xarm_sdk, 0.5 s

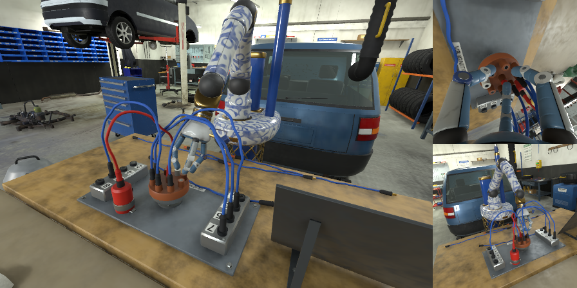R 618 31 136, 41 -12 -90, 81 -42 42, 32, tips 0 -27 148, 19 11 147, -17 15 147. Base. Camera 1044 318 432, -84 -37 -39, -42 91 3
arm.set_servo_cartesian([617.5, 31.0, 135.6, 155.1, -4.0, 64.5])
arm.set_gripper_position(190)
arm.move_thumb(0.0, -27.0, 148.1)
arm.move_index(18.7, 11.1, 146.6)
arm.move_middle(-17.4, 14.8, 146.8)
base.move(0.0, 0.0, 0.0)

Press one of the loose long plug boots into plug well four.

arm.set_servo_cartesian([506.8, 25.3, 123.9, 177.9, -21.3, 40.0])
arm.set_gripper_position(167)
arm.move_thumb(0.0, -22.5, 147.2)
arm.move_index(19.3, 11.2, 146.8)
arm.move_middle(-19.4, 10.9, 146.9)
base.move(-0.1, 0.0, 0.0)
